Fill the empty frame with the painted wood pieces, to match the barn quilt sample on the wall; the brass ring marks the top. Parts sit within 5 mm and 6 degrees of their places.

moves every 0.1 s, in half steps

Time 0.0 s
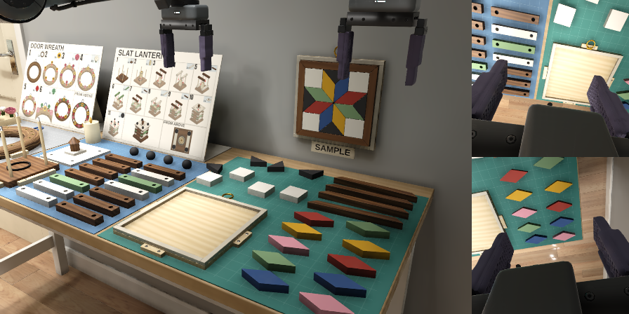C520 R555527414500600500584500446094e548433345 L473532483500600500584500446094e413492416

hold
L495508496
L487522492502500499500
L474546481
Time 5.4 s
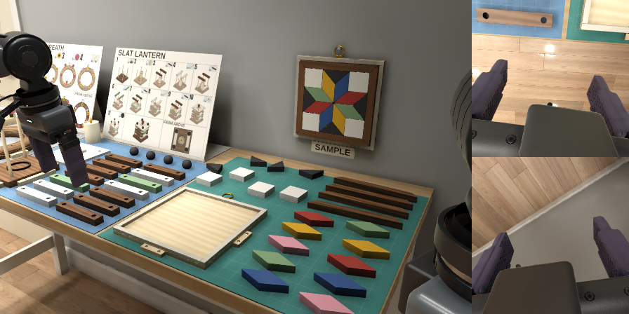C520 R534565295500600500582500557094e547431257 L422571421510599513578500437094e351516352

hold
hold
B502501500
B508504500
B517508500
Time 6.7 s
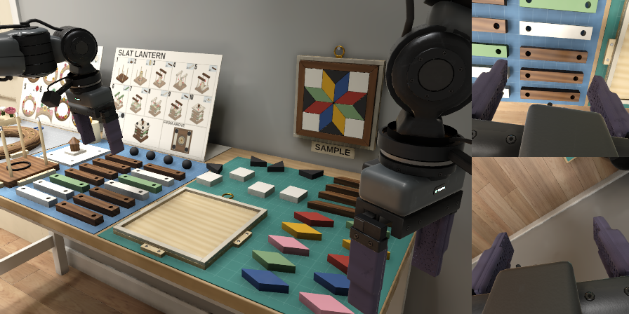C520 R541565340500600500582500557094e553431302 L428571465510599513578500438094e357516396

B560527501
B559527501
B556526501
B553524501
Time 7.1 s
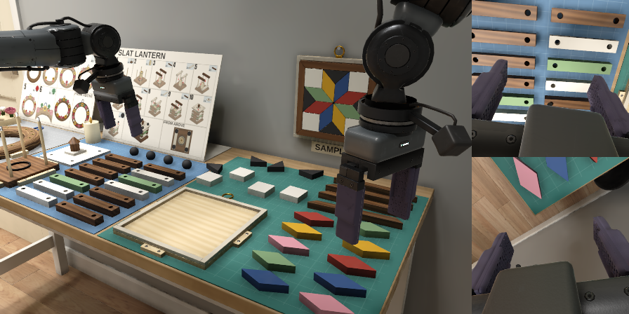C520 R544565369500600500582500558094e557431332 L431570494510599513579500438094e360516424

B548522501
B541519501
B534515501
B527512501
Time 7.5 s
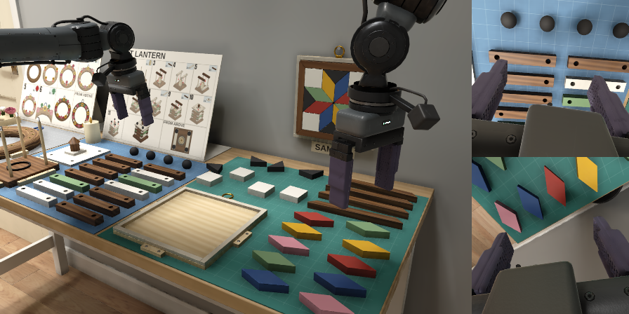C520 R547565391500600500581500558094e560431353 L434570515510599513579500438094e363516445

B518508501
B509504500
hold
hold
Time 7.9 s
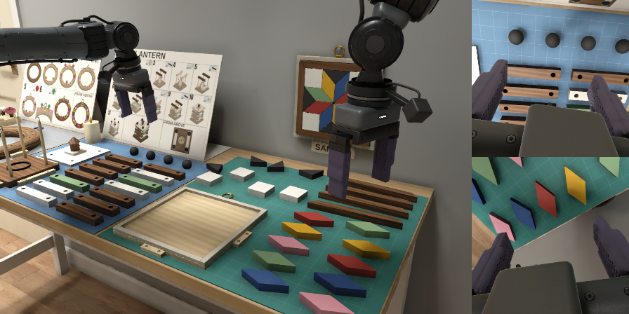C520 R548565396500600500581500558094e561431359 L434570521510599513579500438094e364516451

hold
hold
hold
E491500
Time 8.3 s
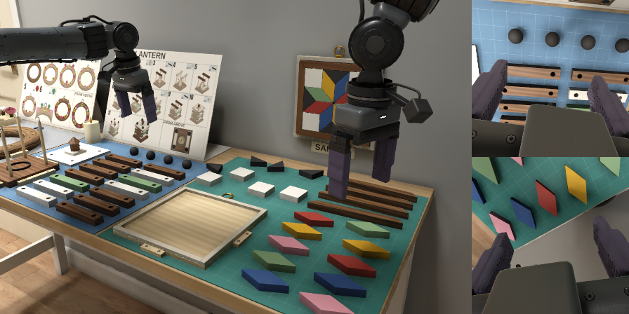C520 R548565396500600500581500558094e561431358 L434571520510599513579500438094e364516450

E468499
E440499
E421498
E424498
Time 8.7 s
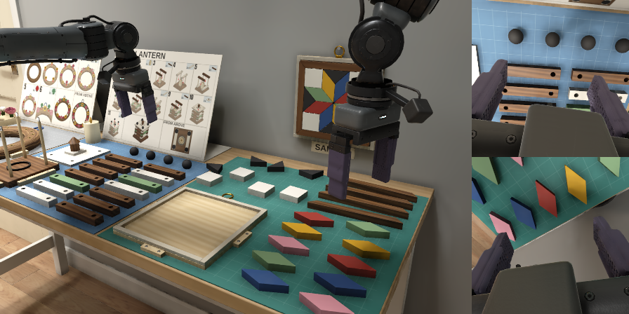C520 R548565396500600500581500558094e561431358 L434570520510599513579500438094e364516450

E447499
hold
hold
hold
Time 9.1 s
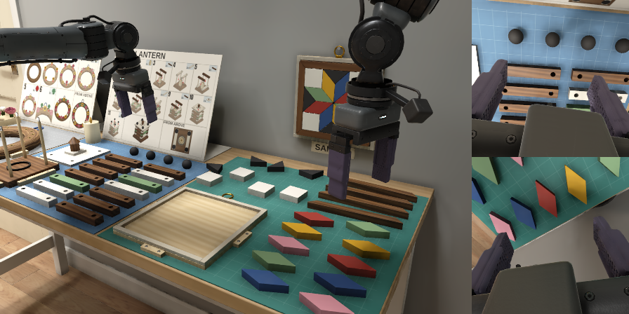C520 R548565396500600500581500558094e561431358 L434570520510599513579500438094e364516451

hold
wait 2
R500504500500500500460
R498510499500500500460
R496530499500502500460
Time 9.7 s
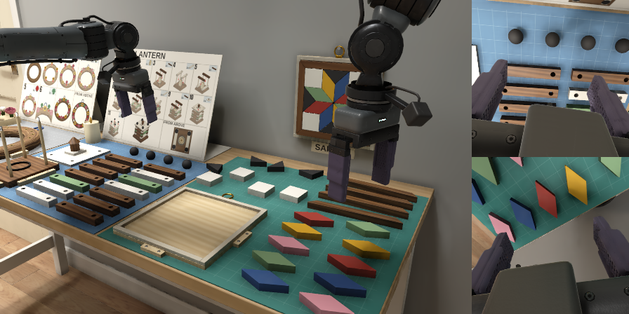C520 R548567396500600500582500558087e561432359 L434570520510599513579500438094e364516450

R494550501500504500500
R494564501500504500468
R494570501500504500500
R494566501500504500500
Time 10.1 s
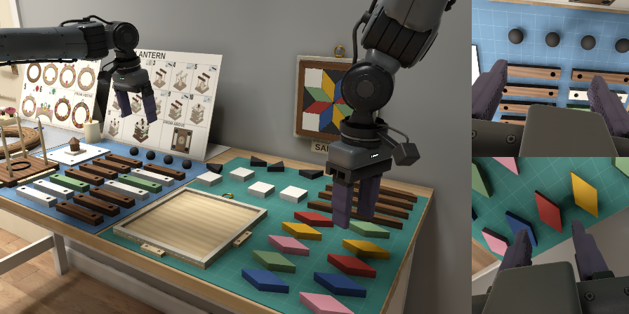C520 R547582396500600500583501555048e562444361 L434570520510599513579500438094e364516451

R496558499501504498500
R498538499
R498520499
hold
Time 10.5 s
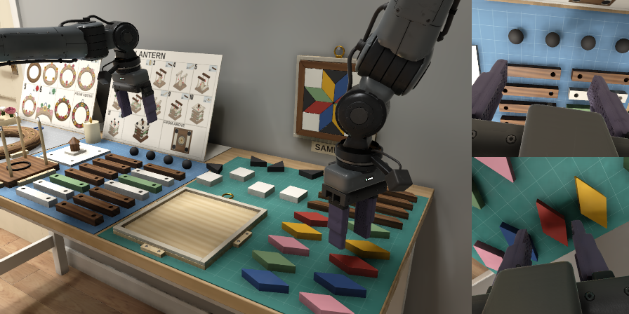C520 R546589396500600500584500554048e561452362 L434570520510599513579500438094e364516451

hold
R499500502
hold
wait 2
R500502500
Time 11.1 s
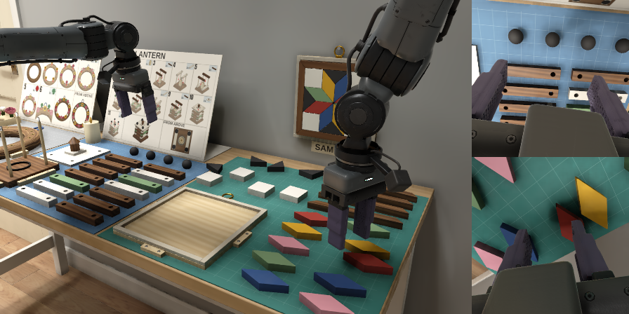C520 R546589396500600500584500554048e561453362 L434571520510599513579500438094e364516450

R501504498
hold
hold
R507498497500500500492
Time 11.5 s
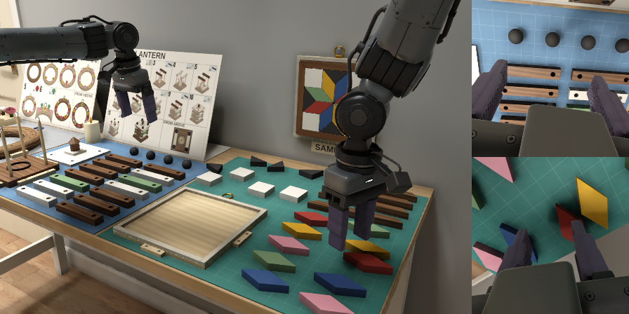C520 R546590396500600500584500554048e561453363 L434570520510599513579500438094e364516450

R518496496
R535498493499498502500
R547500489499496502500
R539500491500496500500
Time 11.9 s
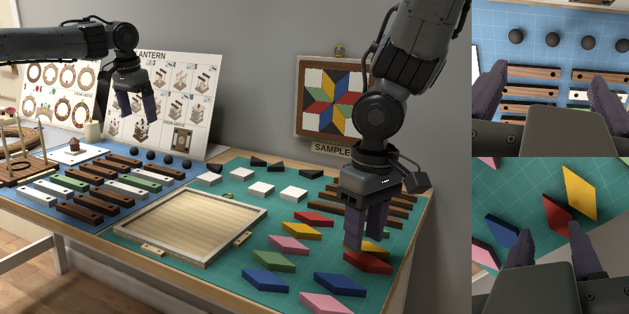C520 R553590394499600500583501555040e562451362 L434570520510599513579500438094e364516450

R523500495
R510502500
hold
R500500500
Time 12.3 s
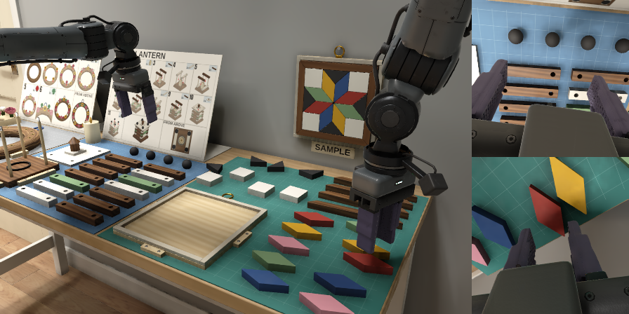C520 R556590394500600500583500556040e562451362 L434570520510599513579500438094e364516450

hold
R500502500
R500512500
R498526499
R498536499
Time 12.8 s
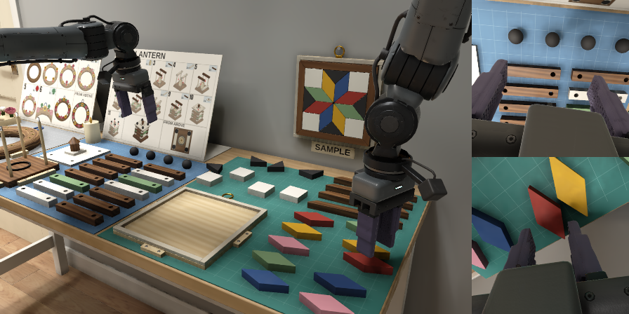C520 R556593393500600500583500556040e561454363 L434571520510599513579500438094e364516451

R499540502
R500532500
R500520500
R501508498
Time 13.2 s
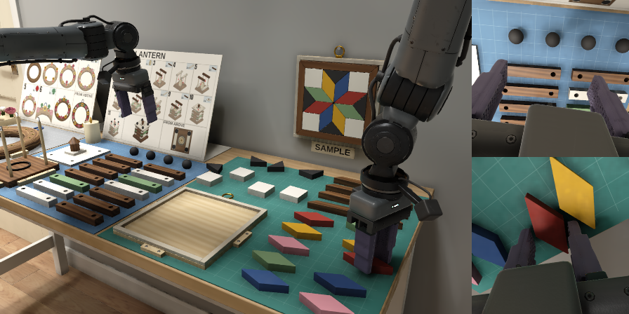C520 R556600394500600500583500556040e560460365 L434570520510599513579500438094e364516451

R500502500
hold
hold
R500500500500500500482
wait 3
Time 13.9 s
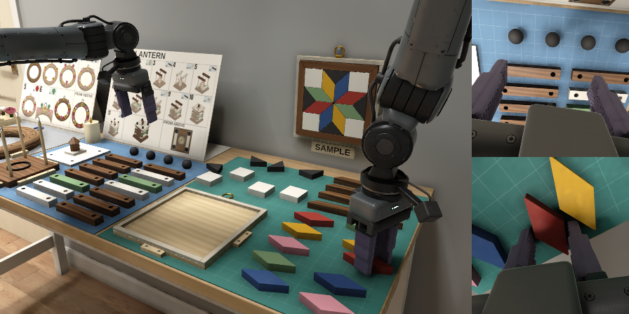C520 R556600393500600500583500556040e560460365 L434570520510599513579500438094e364516450

hold
hold
hold
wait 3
R500492500
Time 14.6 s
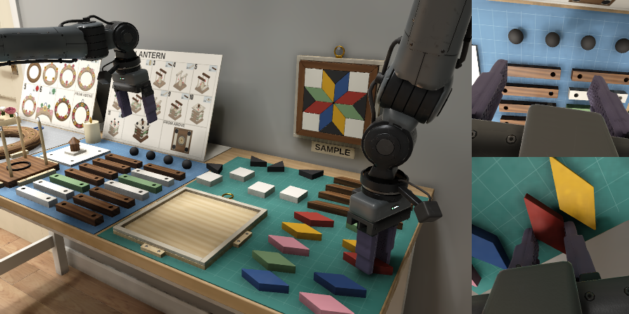C520 R556600393500600500583500556032e560460365 L434570520510599513579500438094e364516450

R500482500
R500472500
R495466504500498500500
R475464514500494500500
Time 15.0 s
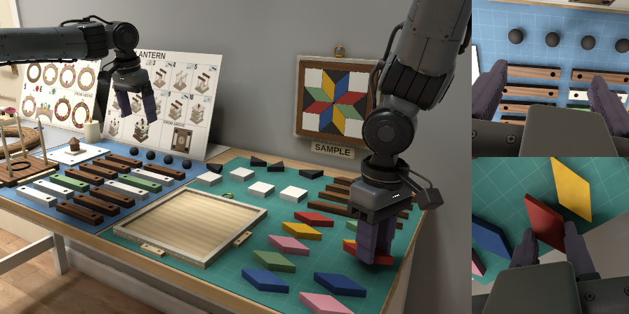C520 R556594394500600500582500557032e561455363 L434571520510599513579500438094e364516450

R451468524500490500500
R423474539500486500500
R405478551500484500500
R396484556500482500500
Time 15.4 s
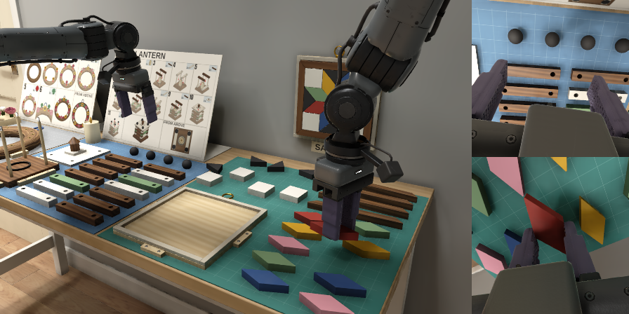C520 R540588402500600500576500565032e561455363 L434571520510599513579500438094e364516451

R393490557500480500500
R393496557500480500500e490564527
R393504557500482500500e488574538
R396510556500482500500
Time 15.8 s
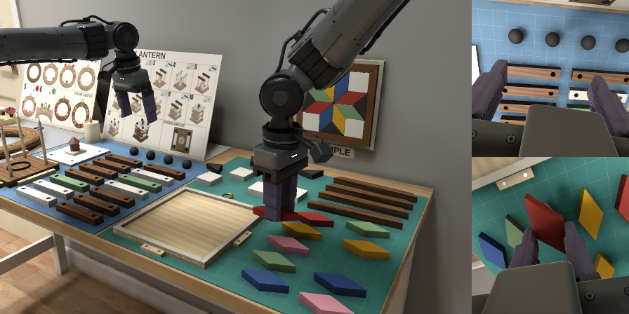C520 R516587415500600500566500575032e559469369 L434571520510599513579500438094e364516451

R395514555500480500500
R403518551500482500500
R416518546500486500500
R445512529499490502500
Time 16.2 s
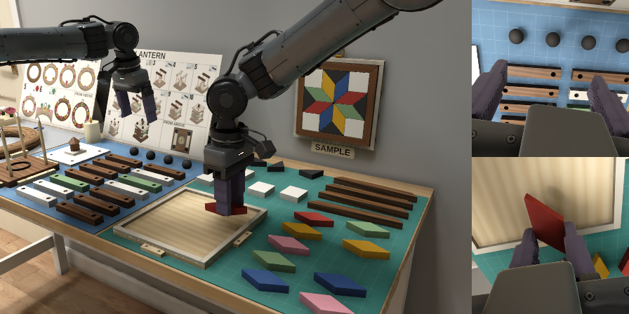C520 R495590426500600500555500583032e551488380 L434570520510599513579500438094e364516451

R470506515499494502500
R489502505
hold
R500500500
hold
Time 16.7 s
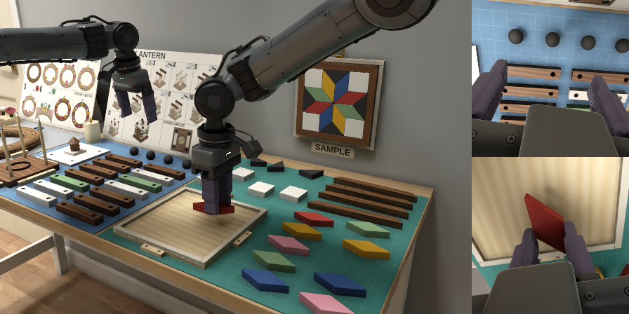C520 R491591428500600500553500585032e549491382 L434571520510599513579500438094e364516451

R500502500
R502508501
R503516502
R503522502501502498500
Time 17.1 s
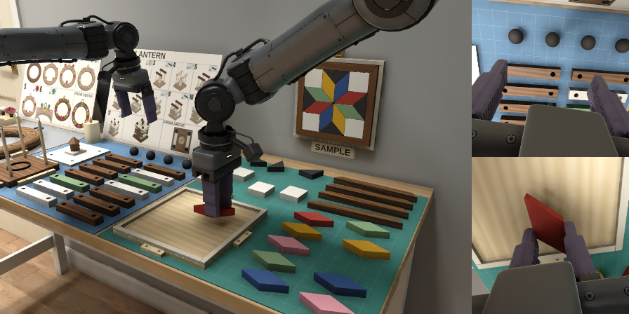C520 R491593428500600500553500585032e549492382 L434571520510599513579500438094e364516450

R502524501
R498518499
R500512500
R500506500
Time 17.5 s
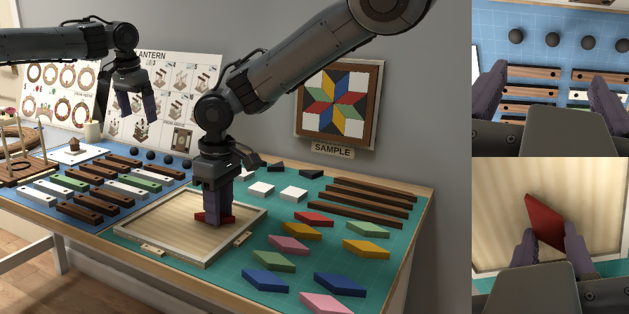C520 R491597429500600500554500584032e548493383 L434570520510599513579500438094e364516451

R500504500500500500510
R500502500500500500508
hold
hold
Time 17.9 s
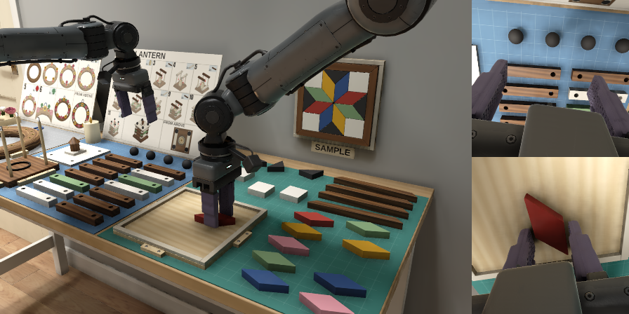C520 R491598429500600500554500584042e548493383 L434570520510599513579500438094e364516451

hold
hold
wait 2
R500492500
R503482500
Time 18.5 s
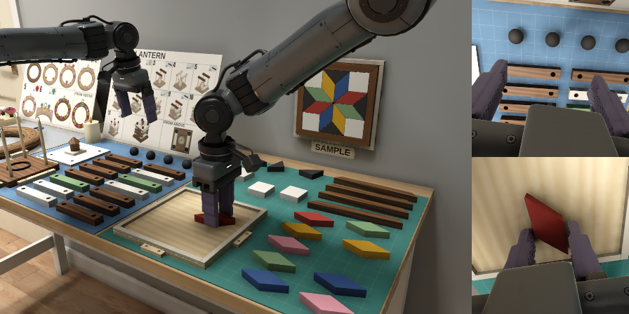C520 R491597429500600500554500584040e548493383 L434570520510599513579500438094e364516450

R511472498
R522464496500502500508
R549462493500508500500
R579464492500512500500
